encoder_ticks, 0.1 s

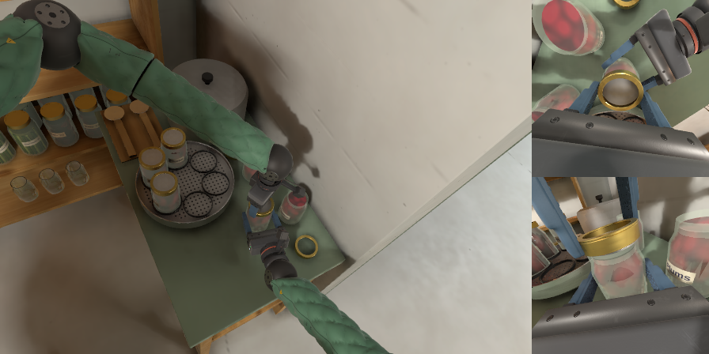R joints 73 35 -119 92 -82 -30 -23, 817 -9 881, 58 80 -17, 81 -59 0, 76. L joints 91 20 -116 87 92 -64 160, 817 -8 950, 0 0 -100, -100 -6 0, 72. Torso joints 838. Base. Camera 374 -191 1811, 51 22 -83, 61 -78 16
2873,2445,699,3098,1117,1708,1791,76,3083,2271,728,3035,3097,1317,3869,72,838,0,0,2048

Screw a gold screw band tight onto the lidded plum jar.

2870,2442,698,3092,1113,1706,1795,66,3076,2267,723,3032,3086,1323,3772,62,842,0,0,2048
